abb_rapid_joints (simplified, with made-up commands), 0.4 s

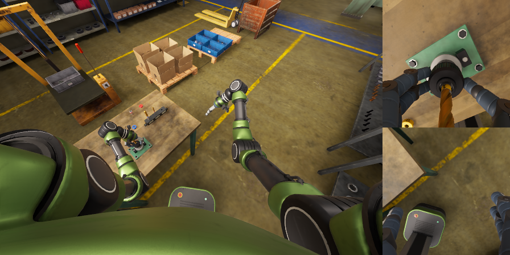R joints -5 34 71 42 -107 82, 663 -94 211, 12 5 -99, 38 -92 0, 126, tips 0 -75 146, 12 74 147, -12 74 147. L joints 44 4 94 39 -112 76, 400 441 88, 0 0 -100, 34 -94 0, 44, tips 0 32 145, 12 -30 147, -12 -28 147. Torso joints 769. Camera 100 10 919, 50 7 -86, 14 -99 0
T_ROB_R: MoveAbsJ [-4.9,34.1,70.8,42.2,-106.7,81.8], v10, fine, tool0;
T_ROB_R: g_MoveTo 126.1;
T_ROB_R: Set_thumb [0.0,-74.9,145.6];
T_ROB_R: Set_index [11.5,73.6,146.7];
T_ROB_R: Set_middle [-11.5,73.6,146.7];
T_ROB_L: MoveAbsJ [44.3,4.3,94.1,39.3,-112.0,76.2], v10, fine, tool0;
T_ROB_L: g_MoveTo 44.0;
T_ROB_L: Set_thumb [0.0,31.8,145.0];
T_ROB_L: Set_index [11.5,-30.3,146.9];
T_ROB_L: Set_middle [-11.5,-28.4,146.5];
Set_torso [769.0];

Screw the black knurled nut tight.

T_ROB_R: MoveAbsJ [-4.9,34.0,71.1,42.2,-106.8,81.9], v10, fine, tool0;
T_ROB_L: MoveAbsJ [44.2,4.5,94.0,39.2,-112.3,75.6], v10, fine, tool0;
T_ROB_L: g_MoveTo 58.6;
T_ROB_L: Set_thumb [0.0,38.9,145.0];
T_ROB_L: Set_index [11.5,-37.2,146.9];
T_ROB_L: Set_middle [-11.5,-38.2,146.5];
